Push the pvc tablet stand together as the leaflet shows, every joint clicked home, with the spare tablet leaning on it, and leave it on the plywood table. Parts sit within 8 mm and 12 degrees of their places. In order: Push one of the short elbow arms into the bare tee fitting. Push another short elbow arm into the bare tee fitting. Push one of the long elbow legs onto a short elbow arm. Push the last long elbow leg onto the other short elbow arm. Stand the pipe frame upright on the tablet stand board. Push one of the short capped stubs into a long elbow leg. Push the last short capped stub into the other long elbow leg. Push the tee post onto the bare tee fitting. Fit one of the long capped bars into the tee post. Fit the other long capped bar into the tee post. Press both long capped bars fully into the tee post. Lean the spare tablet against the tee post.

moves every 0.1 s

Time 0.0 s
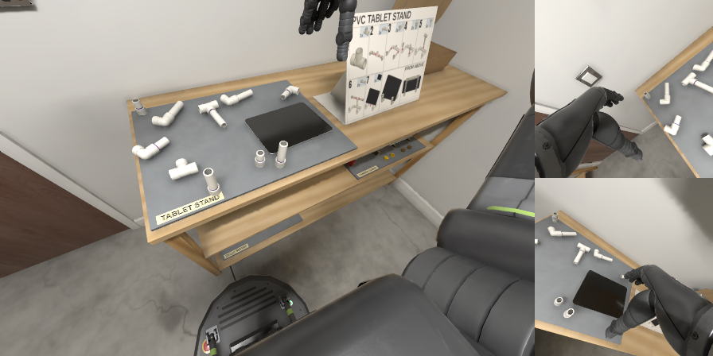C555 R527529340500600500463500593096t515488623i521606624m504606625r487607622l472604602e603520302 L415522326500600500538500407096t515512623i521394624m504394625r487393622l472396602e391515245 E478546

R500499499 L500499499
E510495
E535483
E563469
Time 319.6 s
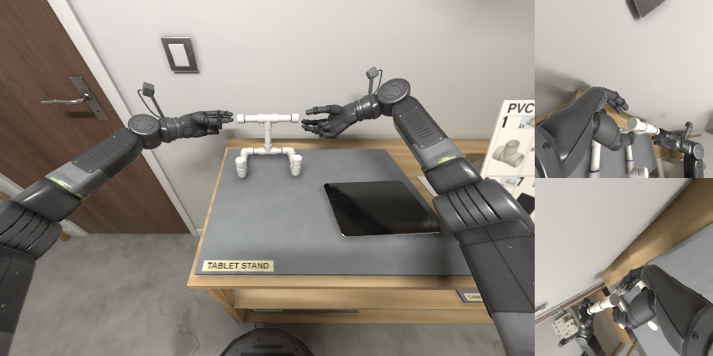C545 R534568380400500500500588548043t515518624i524576625m506576625r490540566l479539560e594569292 L469568379600499500500472404044t515483624i523424625m506424625r490460566l479461559e393571282 E500535

R508499499 L493499499
hold
hold
hold
L500492499
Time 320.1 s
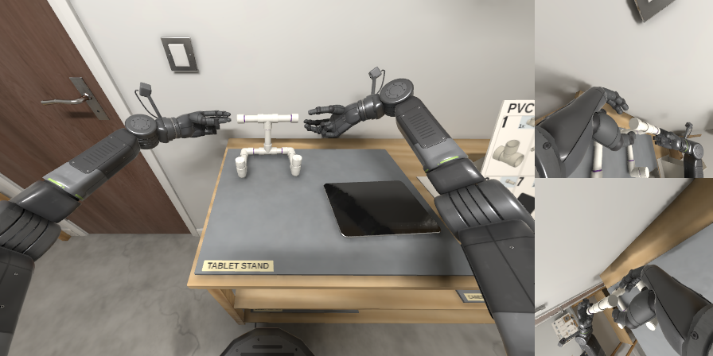C545 R535568380400500500500588548043t515518624i524576625m506576625r490540566l479539560e595568292 L468568379600499500500472404044t515483624i523424625m506424625r490460566l479461559e393571282 E500535

L500484499
L500472499
L501465499
L501467499
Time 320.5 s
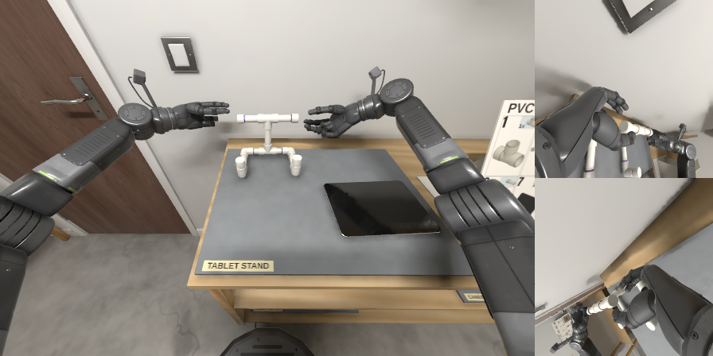C545 R535568380400500500500588548043t515518624i524576625m506576625r490540566l479539560e595568292 L468559380600499500500472404044t515483624i523424625m506424625r490460566l479461559e393567283 E500535

L501477498
L500488498
L500494499
hold
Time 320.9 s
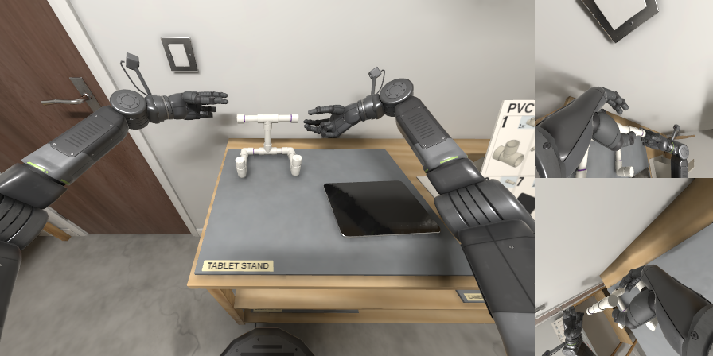C545 R535568380400500500500588548043t515518624i524576625m506576625r490540566l479539560e595568292 L468553379600499500500471404044t515483624i523424625m506424625r490460566l479461559e393563283 E500535

hold
hold
B497499500
B487495500
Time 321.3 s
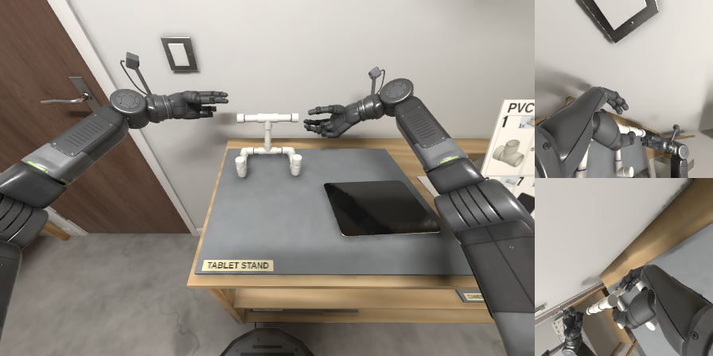C545 R535568380400500500500588548043t515518624i524576625m506576625r490540566l479539560e595568292 L468553379600499500500471404044t515483624i523424625m506424625r490460566l479461559e393563283 E500535

R501498497 B474489500
B462484499
B453480499
B447478499
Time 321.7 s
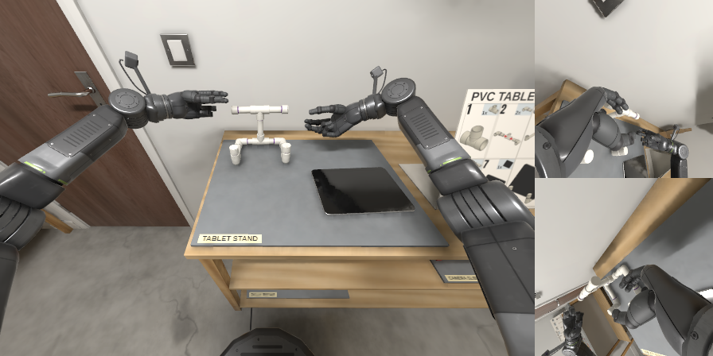C545 R535568379400500500500588548043t515518624i524576625m506576625r490540566l479539560e595569294 L468552379600499500499472404044t515483624i523424625m506424625r490460566l479460559e391563285 E500535

B446478499
B449479499
B456481499
B466486499
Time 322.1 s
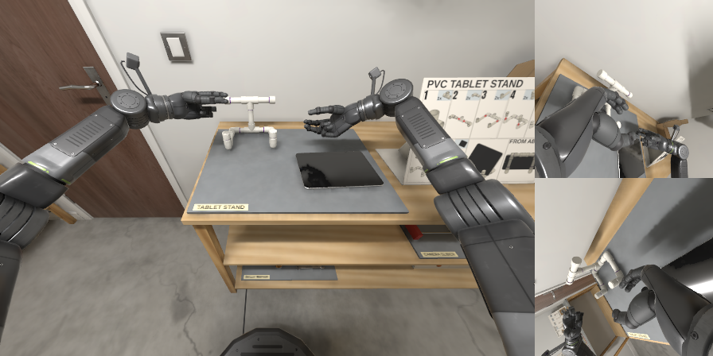C545 R535568381400500500500588548043t515518624i524576625m506576625r490540566l479539560e593569295 L468553380600499500500472404044t515483624i523424625m506424625r490460566l479460559e392564286 E500535

B478491499
hold
hold
Rt500499500i500501500m500501500 L498501502 B500500500
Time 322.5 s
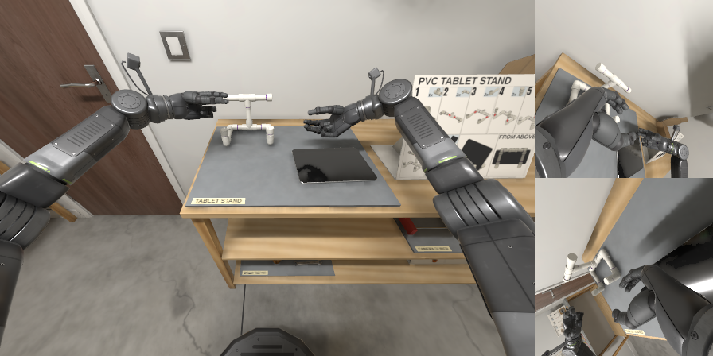C545 R535569381400500500500588548043t515518624i524576625m506576625r490540566l479539560e594568292 L468553380600499500500471404044t515483624i523424625m506424625r490460566l479460559e393563283 E500535

R501498499501499498500t500493500i500506500m500507500
R504494494502497496500t500488500i500512500m500512500
R505493494503495491500t500488500i500511500m500511500
R504495497504493487500
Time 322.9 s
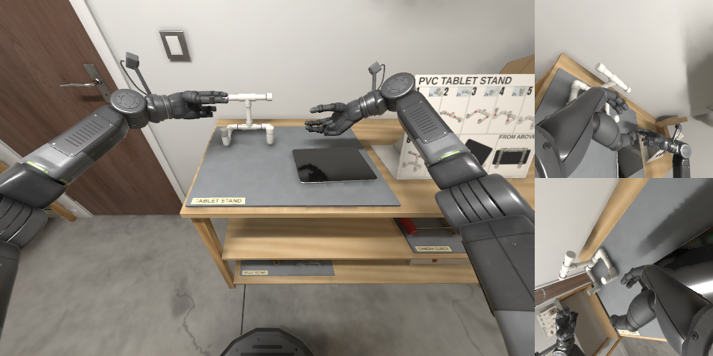C545 R536568380400509495505586550067t515506624i524588625m506588625r490540566l479539560e594566293 L468553380600499500500472404044t515483624i523424625m506424625r490460566l479460559e392563284 E500535

R505494498505491484500
R506494498506490483500
R506492496506490483500
R506493495506490483500
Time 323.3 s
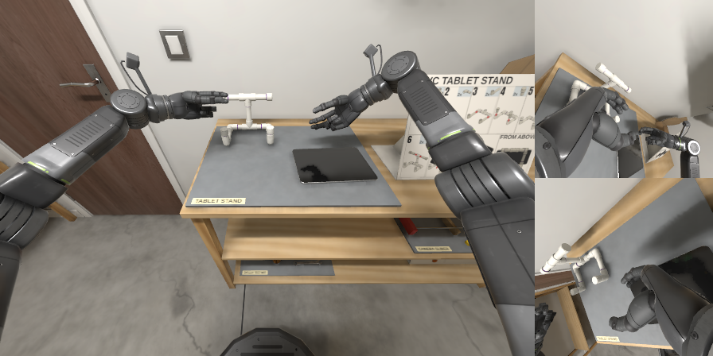C545 R539566378407532484517580558070t515504624i524589625m506589625r490540566l479539560e590557296 L468553379600499500500472404044t515483624i523424625m506424625r490460566l479460559e393563283 E500535

R505493495505490483500
R505494496505490482500
R505493496506490482500
R505493496506490483500
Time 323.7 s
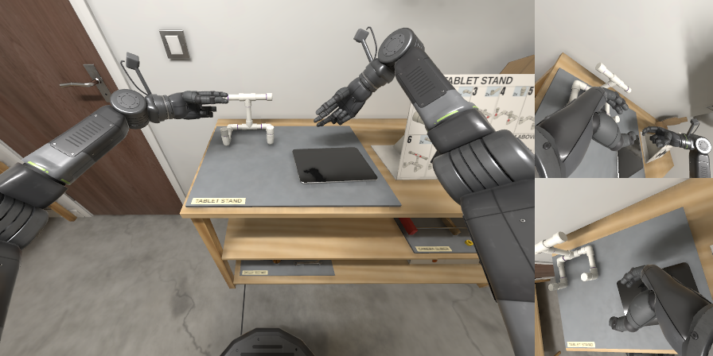C545 R541565377420554475526569567070t515504624i524589625m506589625r490540566l479539560e585548297 L468553379600499500500472404044t515483624i523424625m506424625r490460566l479460559e393563283 E500535

R505494496506491483500
R505494495506490483500
R505494495506490483500
R505494495505490483500
